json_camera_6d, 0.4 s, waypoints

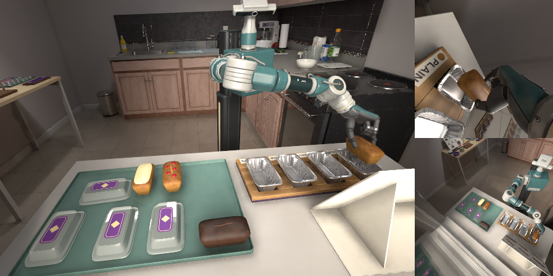R 538 18 736, 10 99 -6, 99 -10 8, 31, tips 16 17 124, 15 82 125, 6 45 63, -10 43 56, -22 42 51. Base. Camera 516, -4 -87 -49
{"arm": {"position": [0.538, 0.018, 0.736], "rotation": [-0.074, 0.064, 0.995, 0.992, -0.096, 0.080], "gripper": 0.031, "thumb": [0.016, 0.017, 0.124], "index": [0.015, 0.082, 0.125], "middle": [0.006, 0.045, 0.063], "ring": [-0.010, 0.043, 0.056], "little": [-0.022, 0.042, 0.051]}, "base": [0.000, 0.000, 0.000]}

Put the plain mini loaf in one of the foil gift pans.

{"arm": {"position": [0.538, 0.024, 0.739], "rotation": [-0.072, 0.067, 0.995, 0.992, -0.100, 0.078], "gripper": 0.017, "thumb": [0.015, 0.026, 0.123], "index": [0.016, 0.075, 0.125], "middle": [0.006, 0.045, 0.063], "ring": [-0.010, 0.044, 0.055], "little": [-0.021, 0.041, 0.051]}, "base": [0.000, 0.000, 0.001]}
